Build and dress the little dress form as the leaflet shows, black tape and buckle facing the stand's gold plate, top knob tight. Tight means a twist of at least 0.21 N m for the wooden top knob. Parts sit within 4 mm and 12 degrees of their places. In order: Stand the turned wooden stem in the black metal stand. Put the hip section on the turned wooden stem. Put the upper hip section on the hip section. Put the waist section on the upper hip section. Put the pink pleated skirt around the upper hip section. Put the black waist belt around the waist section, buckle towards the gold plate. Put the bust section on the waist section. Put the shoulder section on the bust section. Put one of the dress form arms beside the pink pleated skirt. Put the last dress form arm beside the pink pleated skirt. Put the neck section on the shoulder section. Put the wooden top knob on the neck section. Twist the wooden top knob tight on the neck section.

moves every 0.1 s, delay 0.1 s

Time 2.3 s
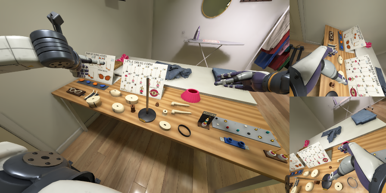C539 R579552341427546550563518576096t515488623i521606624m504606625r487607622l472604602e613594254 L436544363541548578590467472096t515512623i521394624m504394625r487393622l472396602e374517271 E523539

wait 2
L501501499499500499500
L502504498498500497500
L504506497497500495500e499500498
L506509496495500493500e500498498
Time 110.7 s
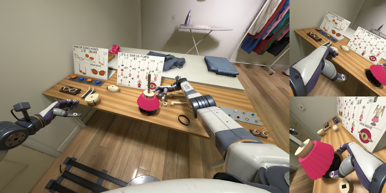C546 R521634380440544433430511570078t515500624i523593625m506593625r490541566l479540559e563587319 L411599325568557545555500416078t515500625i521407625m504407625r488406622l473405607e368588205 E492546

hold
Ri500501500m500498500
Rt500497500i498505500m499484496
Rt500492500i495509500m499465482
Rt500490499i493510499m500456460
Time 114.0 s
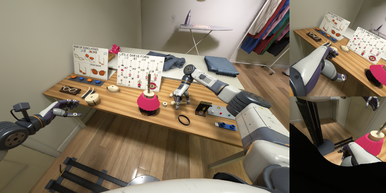C546 R560623348523587457411501455054t515499625i515593627m506543574r490540566l479539559e599575310 L411599325569557545554500416078t515500625i521407625m504407625r488406622l473405607e368588205 E492546

R512531485505487504500
R509524490503492503500i500506498
R503511496t500504501i500505499r500500499
R501502499500499500500t500509501i500499500m500500497r500500497l500500498
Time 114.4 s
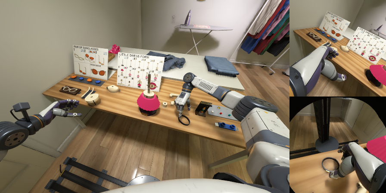C546 R564634343524591466419500442055t515498625i515594627m506543574r490540566l479539559e604577306 L411599325569557545554500416078t515500625i521407625m504407625r488406622l473405607e368588205 E492546

Rt500512501i500494501l501500497
Rm500500497r500500497
Ri500495501m500500497r500500497l501501497
Rt500489499i500507498m500500503r500500502l500500502
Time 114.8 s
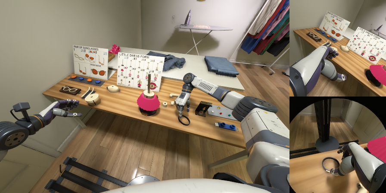C546 R564634343525591466419500441041t515510626i515589628m506543571r490540563l479539557e604578306 L411599325569557545554500416078t515500625i521407625m504407625r488406622l473405607e368588205 E492546

Ri499509497r499501503l500499502
Ri500507498l500499503
R500503499i500506498r500500502l500500502
R502514496i500505498
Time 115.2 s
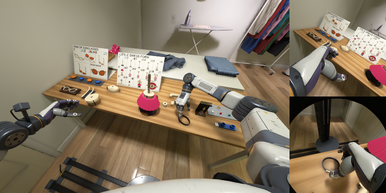C546 R564634343525591466419500441054t515499625i515593627m506543574r490541565l479539559e604577306 L411599325569557545554500416078t515500625i521407625m504407625r488406622l473405607e368588205 E492546

R505525494i500505498
R506529493i500505498
R505526494
R504520494
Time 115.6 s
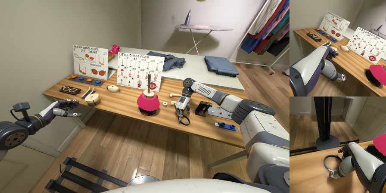C546 R566643341525591466419500441055t515498625i515594627m506543574r490540566l479539560e604581304 L411599325569557545554500416078t515500625i521407625m504407625r488406622l473405607e368588205 E492546

R503515496
hold
R500503500
Ri500503499
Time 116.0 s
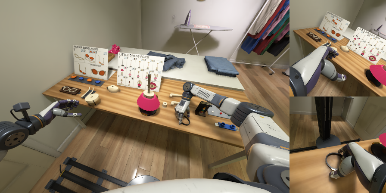C546 R567648339525591466419500441055t515498625i515594627m506543574r490540566l479539560e604583303 L411599325569557545554500416078t515500625i521407625m504407625r488406622l473405607e368588205 E492546

Rt500504500
hold
Ri500504498
Rt500503500i500505498
Rt500503500i500505498
Rt500503500i500509498
Rt500503500
Rt500503500
Rt500503500
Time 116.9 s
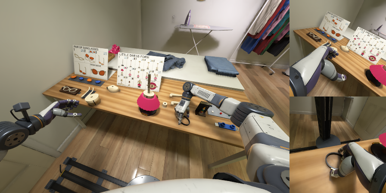C546 R567648339525591466419500441051t515505625i515599626m506543574r490540566l479539560e604583303 L411599325569557545554500416078t515500625i521407625m504407625r488406622l473405607e368588205 E492546

Rt500503500
Rt500503500
Rt500503500
hold
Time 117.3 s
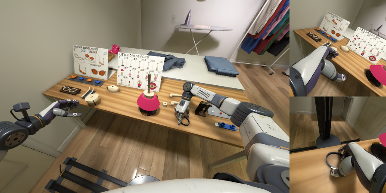C546 R567648339525591466419500441049t515508625i515601625m506543574r490540566l479539560e604583303 L411599325569557545554500416078t515500625i521407625m504407625r488406622l473405607e368588205 E492546

Rt500503500
hold
hold
Rt500502500
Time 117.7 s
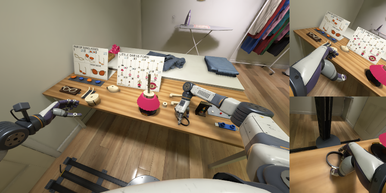C546 R567648339525591466419500441047t516511625i515601625m506543574r490540566l479539560e604583303 L411599325569557545554500416078t515500625i521407625m504407625r488406622l473405607e368588205 E492546

hold
Rt500502500
Rt499502500
hold
Rt500504500i500494502r500500499
Rt500515498i500482503m500500497r500500497l500500498
Rt501526495i501471503l501500497
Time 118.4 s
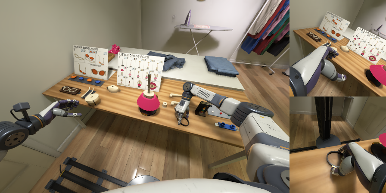C546 R567648339525591466419500441041t516514625i515598626m506543574r490540566l479539560e604583303 L411599325569557545554500416078t515500625i521407625m504407625r488406622l473405607e368588205 E492546

Rt501526494i501473501m500500497r500500497
Rt502527493i501472500m500500497r500500497l501501497
Rm500500497r500500497
Rm500500497r500500497l500500498
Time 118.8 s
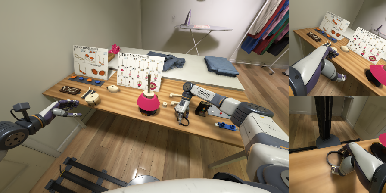C546 R567648339525591466419500441037t515516624i515594627m506544570r490540562l479540556e604583303 L411599325569557545554500416078t515500625i521407625m504407625r488406622l473405607e368588205 E492546

Rm500500497r500500497l500500498
hold
Rm500500497r500501498l500501498
R500497500
R498486501499501500500
